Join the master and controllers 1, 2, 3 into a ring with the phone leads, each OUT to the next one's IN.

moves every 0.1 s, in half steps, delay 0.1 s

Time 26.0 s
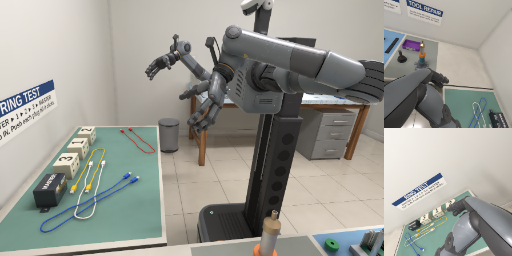C521 R458536540495546411408532522096t517487622i529606624m506607625r482607621e535563625 L498546407422562502470460587096t517513622i529394623m506393625r482393621e605517390

hold
Rm500498500
Rm500481499r501490501
Rm500456486r504458495
Ri500499500m500444464r505436468
Rm500456457r504446448
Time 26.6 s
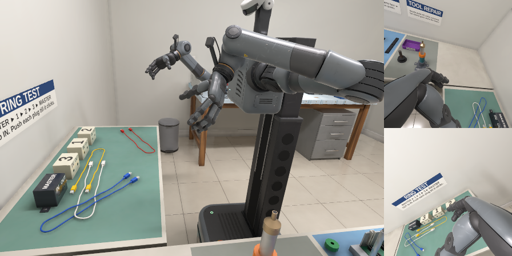C521 R458536540495546411408532522087t517487622i529606624m506576618r484581621e535563625 L498546407422562502470460587096t517513622i529394623m506393625r482393621e605517390

Rm500479467r501474452
hold
Rm500498493r500500492
Ri500499501m500500495r500500497
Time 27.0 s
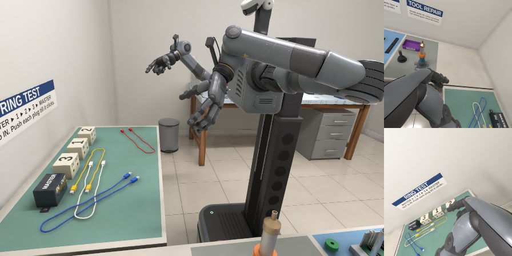C521 R458536540495546411408532522070t517487622i529605624m506544579r487540568e535563625 L498546407422562502470460587096t517513622i529394623m506393625r482393621e605517390

R500494500t500506502i499489502r500500499
R500484500t500511502i498483502
R500484500t500512501i499486500
Rt500511500i499490499
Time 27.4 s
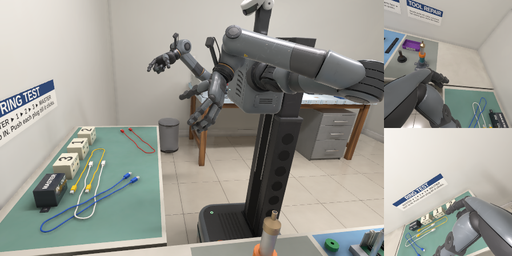C521 R458534540495546411408532522057t517494624i528592626m506544575r487540567e534562625 L498546407422562502470460587096t517513622i529394623m506393625r482393621e605517390

Rt500510500i499491500
Rt500512500i499488500
Rt500513500i499488500
Rt500511500i499488500
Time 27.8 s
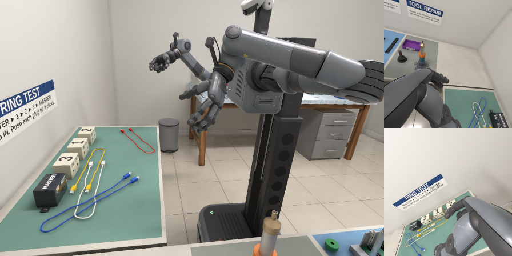C521 R458534540495546411408532522037t517508624i526579625m506544575r487540567e534561625 L498546407422562502470460587096t517513622i529394623m506393625r482393621e605517390

Rt500509500i500495500 B505500508
Rt500508500i500495500 B516500523
Rt500508500 L497502499 B527501543
R489504493t500504499i499490498r500500499 L492504495 B536502557
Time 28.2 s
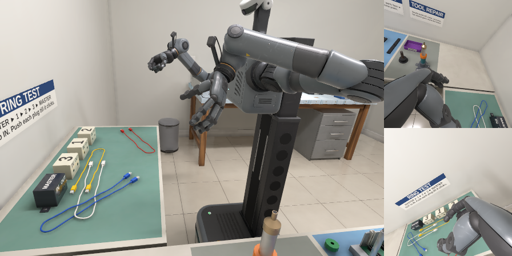C521 R454533535498546411407531518021t517519624i526571625m506544575r487540567e528561623 L499545404422562499467460585096t517513622i529394623m506393625r482393621e605517390

Rt500499500i500499500r500501500 L495504493 B540502562
Rt500503499i500497499 B538502557
Rt500501500i501504501 B532502548
Rt500502500 B522501533
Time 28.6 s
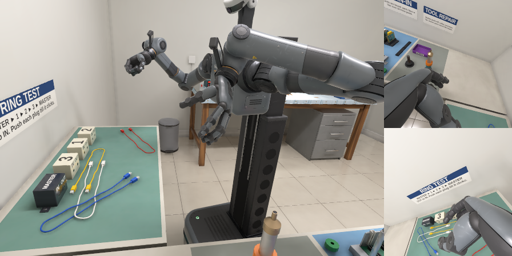C521 R434534506514546412405532501016t517522623i525566624m506544575r487541567e493561609 L503546386424563485452460578096t517513622i529394623m506393625r482393621e611518393

Rr500499500 L503498503 B510500513
R505498507 L500498504
L502496506
hold
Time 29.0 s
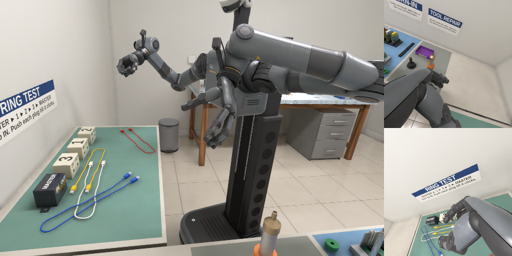C521 R431534500518546413405532497016t517523623i525569625m506544575r487540567e482561602 L504546382424562482449460576096t517513622i529394623m506393625r482393621e612518394

R499500498
hold
hold
hold
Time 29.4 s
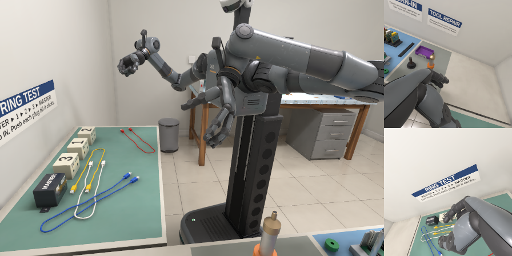C521 R431534500518546413405532497016t517523623i525569625m506544575r487540567e482561602 L504546382424562482449460576096t517513622i529394623m506393625r482393621e612517393

hold
hold
hold
R501500497499500498500
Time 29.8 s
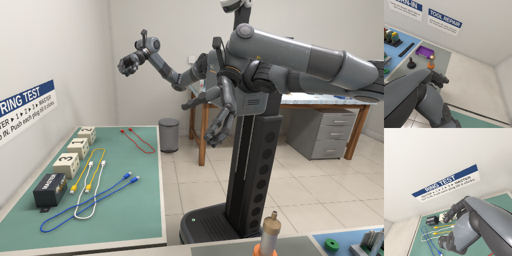C521 R432534500518546413405532497016t517523623i525569625m506544575r487540567e482561602 L504546382424562482449460576096t517513622i529394623m506393625r482393621e612517393

R502504493500500494500
R503508486498500490500
R505512479498500484500
R508516471499502475500
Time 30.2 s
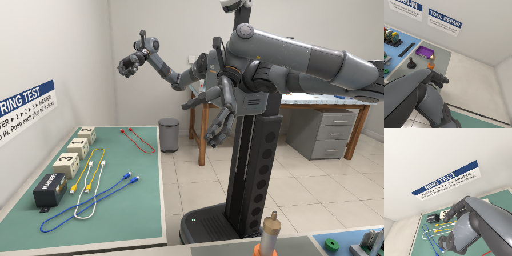C521 R432535498520544413407537497016t517523623i525569625m506544575r487540567e481561601 L504546382424562482449460576096t517513622i529394623m506393625r482393621e612517394

R511520466499502468500
R515526460501502463500
R517532455504504460500
R518536452507508457500
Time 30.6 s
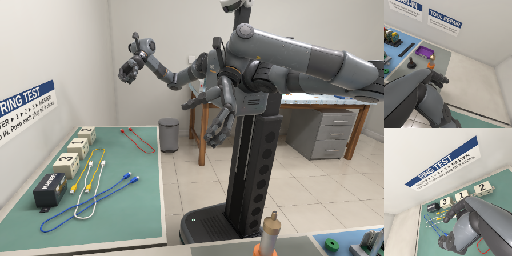C521 R435540490529538412419559499016t517523623i525569625m506544575r487540567e475559598 L504546382424562482449460576096t517513622i529394623m506393625r482393621e612517394

R520542452512510453500e460480472
R524548455518514451500e460474472
R525554459524518450500e459470471
R525558465529522451500e458466467
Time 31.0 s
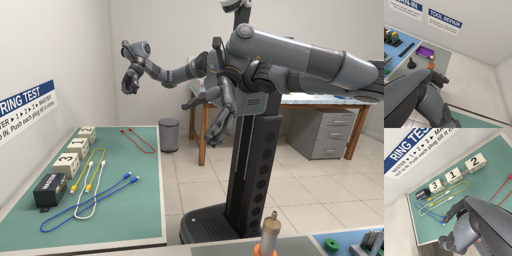C521 R440550480534535413447584513016t517523623i525569625m506544575r487540567e467556592 L504546382424562482449460576096t517513622i529394623m506393625r482393621e612517394

R522564474536526452500e459464464
R520568484541530455500e461460464
R517568494547536461500e462456461
R512570508554542467500e465450464
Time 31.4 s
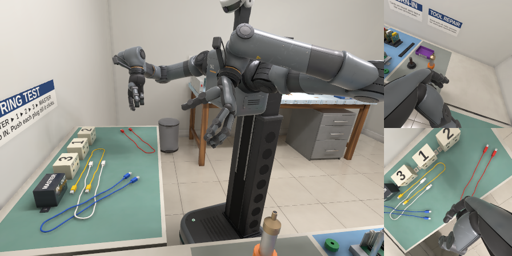C521 R445565475530548417484588545016t517523623i526569625m506544575r487540567e458548584 L504546382424562482449460576096t517513622i529394623m506393625r482393621e612518394

R504568522556546473500e468444467
R496562536559550480500e473446467
R489554549562554488500e477446466
R482544560562556494500e481442473
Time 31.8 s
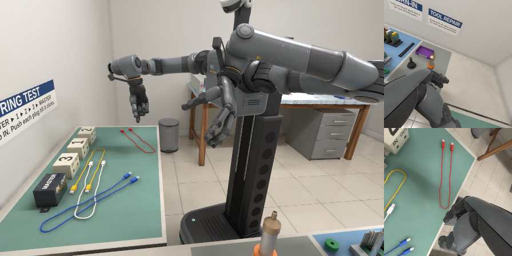C521 R444580481514576436522560577016t517523623i526569625m506544575r487540567e451536577 L504546382424562482449460576096t517513622i529394623m506393625r482393621e612518394

R477534569560556501500e485446471
R471524575560558507500e488446474 Le501492502
R469512576558558512500e493446475
R466500579554556518500e495450481 Le497508499
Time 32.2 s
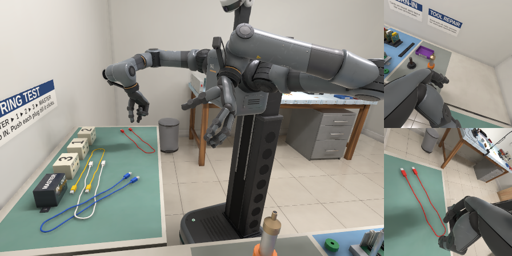C521 R438587498492597475557525578016t517523623i526569625m506544575r487540567e448524571 L504546382424562482449460576096t517513622i529394623m506393625r482393621e612517394

R467490577551552522500e499450485
R470484573546548521500e500454483
R472476568542546521500e502460489
R475474563538542522500e503464490
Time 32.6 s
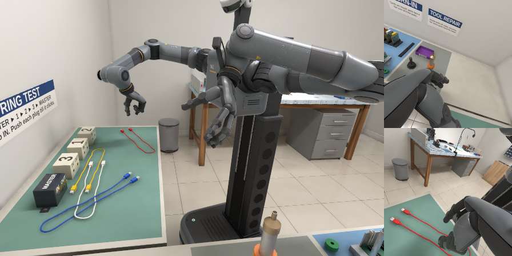C521 R430584516476595518581510557016t517523623i526569625m506544575r487540567e447513568 L504546382424562482449460576096t517513622i529394623m506393625r482393621e612518393

R479474553534536522500e504468492
R483474545529530519500e504472492
R486476537523526515500e504476494
R490480530518520513500e504484499
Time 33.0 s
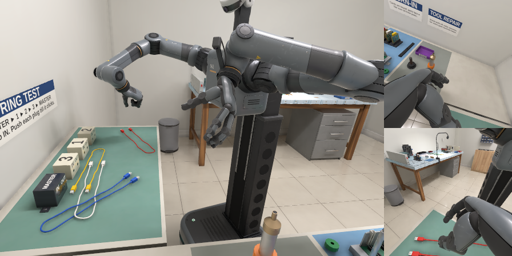C521 R426578529471583547592512536016t517523623i526569625m506544575r487540567e448506566 L504546382424562482449460576096t517513622i529394623m506393625r482393621e612517394

R494488519512512508500e503492501
R497494510506506504500e501494497
R499496503503502501500
R500498500
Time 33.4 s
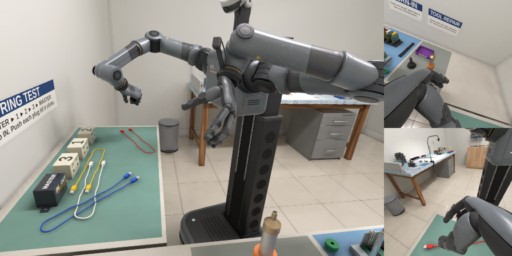C521 R425576533471578556595514529016t517523623i526569625m506544575r487540567e449503566 L504546382424562482449460576096t517513622i529394623m506393625r482393621e612518394

hold
R500502500500500500500
hold
R500510500e500510500 L500510500e500508500
R500526500e500524500 L500526500e500524500
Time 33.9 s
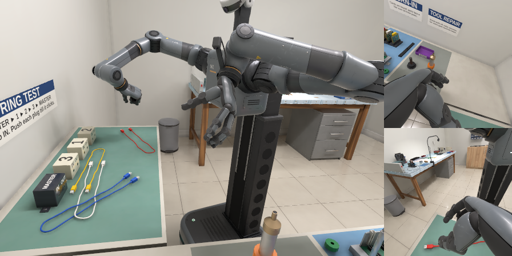C521 R425576533471578556595514529016t517523623i526569625m506544575r487540567e449503566 L504546382424562482449460576096t517513622i529394623m506393625r482393621e612518393

R500540500e500538500 L500540500e500538500
R500550500e499546498 L500550500e501542502
R500550500e499548498 L500550500e501544502
R500546500e500546500 L500546500e500546500
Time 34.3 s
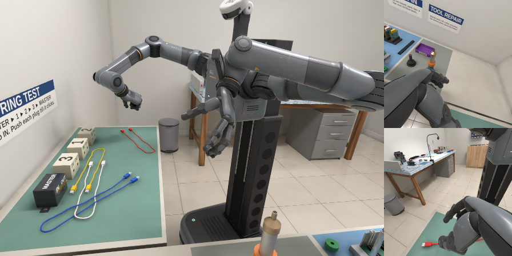C521 R425584533471578556595514529016t517523623i526569625m506544575r487540567e448511565 L504554382424562482449460576096t517513622i529394623m506393625r482393621e612525394

R500540500e501542502 L500540500e499546498
R500528500e501536504 L500528500e497540499
R501512502 L500512500e497522499
hold
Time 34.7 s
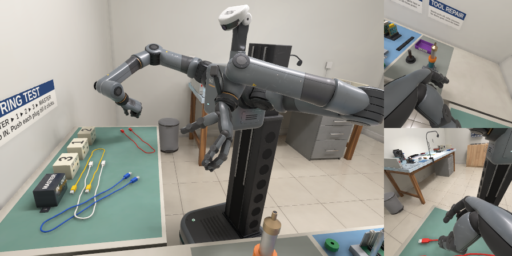C521 R425593533471578556595514529016t517523623i526569625m506544575r487540567e448520566 L504563382424562482449460576096t517513622i529394623m506393625r482393621e612534394

hold
hold
hold
R489518498e497500486
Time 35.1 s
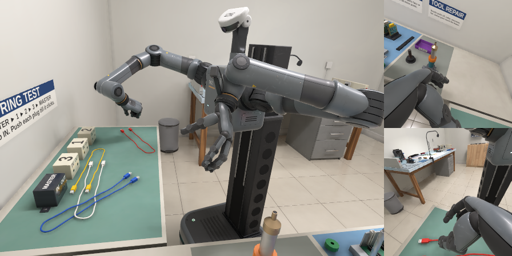C521 R425593533471578556595514529016t517523623i526569625m506544575r487540567e449521566 L504563382424562482449460576096t517513622i529394623m506393625r482393621e612535393

R476536498e493500471
R467552502
R461564504
R462568508
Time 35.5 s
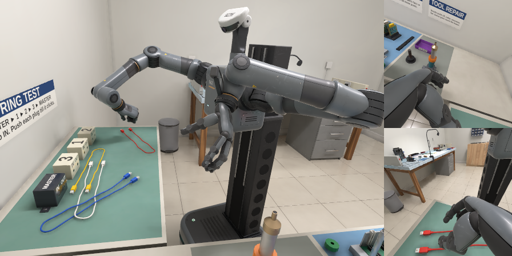C521 R419602533471578556595514529016t517523623i526569625m506544575r487540567e447522561 L504563382424562482449460576096t517513622i529394623m506393625r482393621e612535393

R467562510
R478550510
R486534508
R493516505
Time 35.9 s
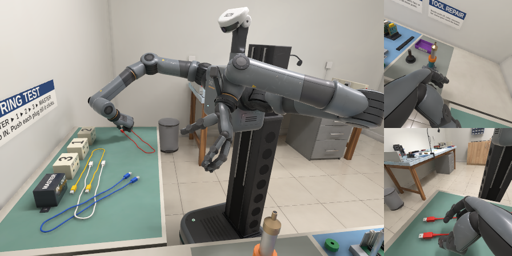C521 R413614535472578556595514529016t517523623i526569625m506544575r487540567e445531557 L504563382424562482449460576096t517513622i529394623m506393625r482393621e612535393

hold
hold
hold
R494506513
R488514526
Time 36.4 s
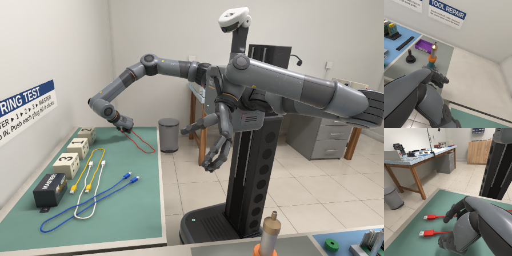C521 R412616535471578556595514529016t517523623i526569625m506544575r487540567e445532556 L504563382424562482449460576096t517513622i529394623m506393625r482393621e612535393

R484520532
R484522532
R487526528
R488528524501500502500
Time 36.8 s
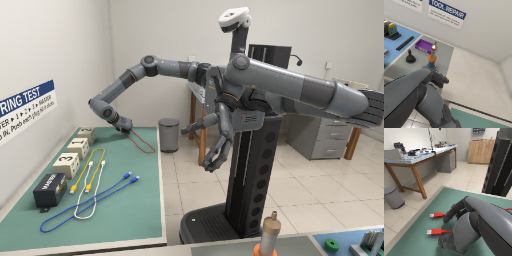C521 R409620542471578556595514529016t517523623i526569625m506544575r487540567e445534559 L504563382424562482449460576096t517513622i529394623m506393625r482393621e612535393

R492522514
R496518508
hold
R494518507i500502501
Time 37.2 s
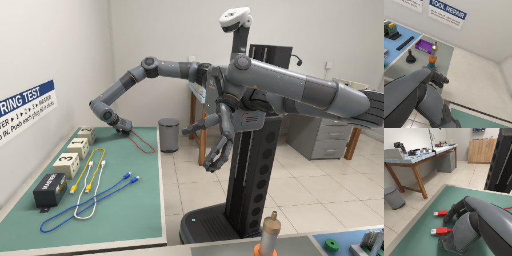C521 R408622544471577557595514529016t517523623i525567624m506544575r487540567e445536559 L505563382424562482449460576096t517513622i529394623m506393625r482393621e612535393

Ri500503501
hold
R494516507t500502500i500501501
R494510507t500505500i500498501
R494506507
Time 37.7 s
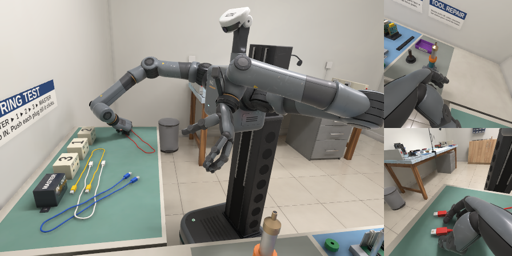C521 R408622544472577557595514529015t517523623i525567624m506544575r487540567e445536558 L505563382424562482449460576096t517513622i529394623m506393625r482393621e612535394

R494504507t500504500i500497500
Rt500504500i500495500
hold
Rt500503500i500495500
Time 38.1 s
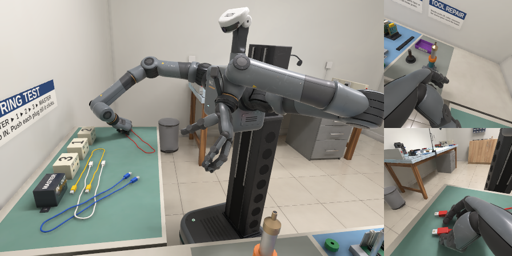C521 R408622545472577557595514529009t517529623i525565625m506544575r487540567e445535559 L505563382424562482449460576096t517513622i529394623m506393625r482393621e612535393

Rt500504500i500494500
Ri499494499
Rt499504500i499493499
Rt499504500i499492499
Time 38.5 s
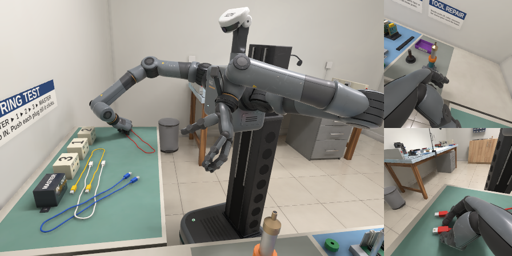C521 R408622545471577557595514529004t517533623i525562626m506544575r487540567e445535559 L505563382424562482449460576096t517513622i529394623m506393625r482393621e612535393

Rt499500500i500498500
Rt500504499i500494498m500500499r500500498
R498504501t500506498i500492497m500500497r500500497
R498494501499498498500
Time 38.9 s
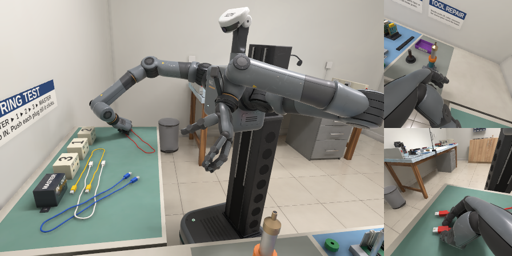C521 R408622545471577556595515529001t518534624i525559625m506544574r487540566e445535559 L505563382424562482449460576096t517513622i529394623m506393625r482393621e612535393

R500482500499496498500t500508498i499491497m500500497r500500497
R501472497500488500500t501507498i500493497m500500497r500500497
R502466493501478502500t501504499i500495499m500500497
R500462487500470500500i500496499m500500497r500501498
